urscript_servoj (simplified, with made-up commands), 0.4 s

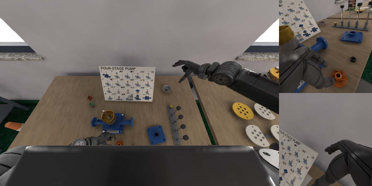R joints 44 78 -51 125 66 -30 44, 487 -208 1167, 17 49 -85, 93 21 31, 81, tips 12 -10 103, 20 87 105, 6 89 105, -9 34 55, -18 33 50. L joints -49 22 5 121 68 -53 -36, 178 168 871, -25 -43 -87, -87 50 0, 17, tips 12 -18 105, 13 -60 105, 5 -37 62, -8 -34 56, -18 -33 50. Torso joints 880. Base. Head 0 57. Camera 121 -1 1537, 54 0 -84, 0 -100 0
right: servoj([0.7653, 1.3693, -0.8955, 2.1879, 1.1581, -0.5204, 0.7657])
right: rq_move(0)
right: set_thumb([0.012, -0.010, 0.103])
right: set_index([0.020, 0.087, 0.105])
right: set_middle([0.006, 0.089, 0.105])
right: set_ring([-0.009, 0.034, 0.055])
right: set_little([-0.018, 0.033, 0.050])
left: servoj([-0.8602, 0.3853, 0.0927, 2.1198, 1.1821, -0.9272, -0.6259])
left: rq_move(200)
left: set_thumb([0.012, -0.018, 0.105])
left: set_index([0.013, -0.060, 0.105])
left: set_middle([0.005, -0.037, 0.062])
left: set_ring([-0.008, -0.034, 0.056])
left: set_little([-0.018, -0.033, 0.050])
set_torso([0.880])
set_base([0.000, 0.000, 0.0000])
set_head([0.0000, 0.9989])

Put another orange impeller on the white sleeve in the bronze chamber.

right: servoj([0.7450, 1.4864, -0.8511, 2.0924, 1.1983, -0.4223, 0.8485])
right: set_thumb([0.012, -0.011, 0.104])
right: set_index([0.020, 0.089, 0.105])
right: set_little([-0.018, 0.032, 0.051])
left: servoj([-0.8601, 0.3850, 0.0930, 2.1211, 1.1804, -0.9275, -0.6241])
left: rq_move(201)
set_base([0.000, 0.000, 0.0001])
